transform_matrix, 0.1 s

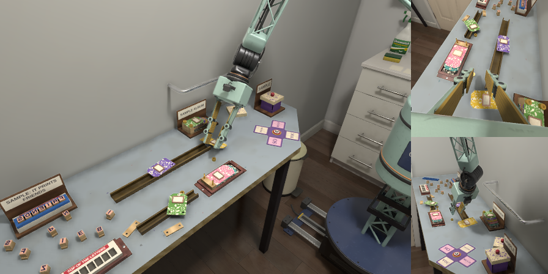R 624 -597 75, 58 9 -81, 16 -99 0, 38. Camera 1249 4 726, -56 -58 -59, -72 69 1
matrix: 0.799 0.158 0.581 0.624 0.131 -0.987 0.089 -0.597 0.587 0.005 -0.809 0.075; gripper: 0.038

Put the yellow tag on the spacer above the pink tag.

matrix: 0.815 0.210 0.541 0.586 0.184 -0.978 0.102 -0.630 0.550 0.016 -0.835 0.069
